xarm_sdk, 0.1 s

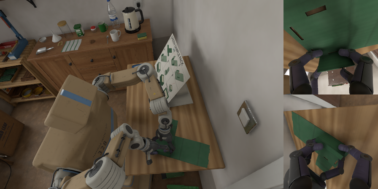R 400 -28 39, 47 8 -88, -87 -14 -48, 37, tips 0 -27 131, 0 27 131. L 403 -6 5, -8 -40 -91, 91 -40 10, 39, tips 0 28 129, 0 -28 130. Base. Camera 473 -294 922, -21 58 -79, 98 14 -16
right.set_servo_cartesian([399.6, -28.0, 39.3, -151.5, 0.0, -80.5])
right.set_gripper_position(252)
right.move_thumb(0.0, -27.0, 130.7)
right.move_index(0.0, 26.9, 130.7)
left.set_servo_cartesian([402.9, -5.7, 5.3, 174.0, 23.2, 64.0])
left.set_gripper_position(264)
left.move_thumb(0.0, 27.7, 129.2)
left.move_index(0.0, -28.1, 130.1)
base.move(0.0, 0.0, 0.0)

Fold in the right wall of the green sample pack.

right.set_servo_cartesian([399.0, -27.8, 34.0, -152.6, -0.2, -80.5])
right.set_gripper_position(249)
right.move_thumb(0.0, -25.8, 133.0)
right.move_index(0.0, 27.6, 131.1)
left.set_servo_cartesian([402.5, -5.7, -0.2, 173.2, 23.2, 62.6])
left.set_gripper_position(338)
left.move_thumb(0.0, 26.9, 128.5)
left.move_index(0.0, -39.8, 136.2)
base.move(-0.1, 0.0, 0.0)
